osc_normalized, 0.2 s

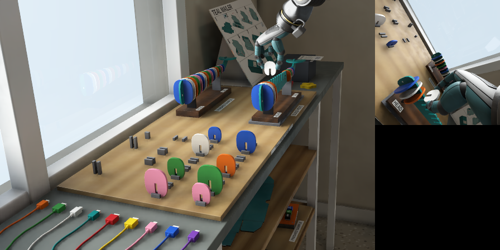R 527 -215 166, 0 -26 -97, 100 0 0, 15, tips 13 20 104, 13 58 105, 5 37 53. Base. Camera 167 987 457, 43 -84 -34, -90 -43 -6

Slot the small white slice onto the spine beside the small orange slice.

[0.011, -0.283, 0.002, 0.000, 0.000, 0.000, 0.99, 0.000, 0.000, 0.000, 0.000, 0.000, 0.000, 0.000, 0.000, 0.000, 0.000, 0.000, 0.000]
